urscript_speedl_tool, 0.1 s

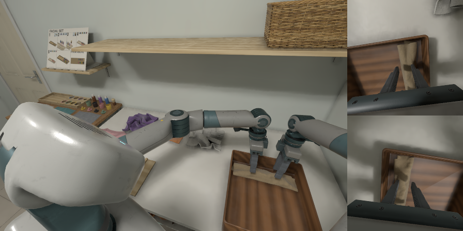R 436 658 489, -11 99 -7, -36 -11 -93, 42. L 339 658 526, 4 99 -13, 36 11 93, 43. Base. Camera 1533, -4 54 84, 100 7 0

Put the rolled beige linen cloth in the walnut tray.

speedl(in_tool([-0.003, 0.119, 0.002, 0.28, -0.04, -0.03]), a=5) # right
rq_move(170) # right
speedl(in_tool([0.001, -0.121, -0.003, -0.30, -0.02, 0.03]), a=5) # left
rq_move(170) # left
set_base([0.000, 0.000, 0.00])
